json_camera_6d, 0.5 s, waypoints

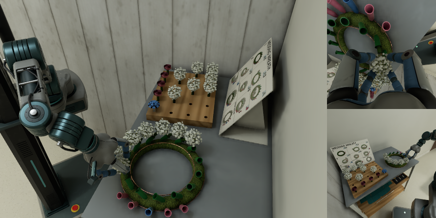R -146 179 873, 37 49 79, -69 -42 59, 50, tips 0 -35 156, 34 0 157, 0 35 157, -31 0 157. Base. Camera 796, -2 -76 -65
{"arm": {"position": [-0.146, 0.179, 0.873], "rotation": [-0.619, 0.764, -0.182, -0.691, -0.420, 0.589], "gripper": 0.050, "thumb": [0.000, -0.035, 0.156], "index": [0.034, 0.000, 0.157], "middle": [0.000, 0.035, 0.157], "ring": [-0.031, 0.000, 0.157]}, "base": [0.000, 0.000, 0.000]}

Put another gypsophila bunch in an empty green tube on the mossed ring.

{"arm": {"position": [-0.151, 0.173, 0.862], "rotation": [-0.619, 0.764, -0.182, -0.691, -0.420, 0.588], "gripper": 0.068, "thumb": [0.000, -0.043, 0.158], "index": [0.044, 0.000, 0.157], "middle": [0.000, 0.043, 0.157], "ring": [-0.044, 0.000, 0.157]}, "base": [0.000, 0.000, 0.000]}
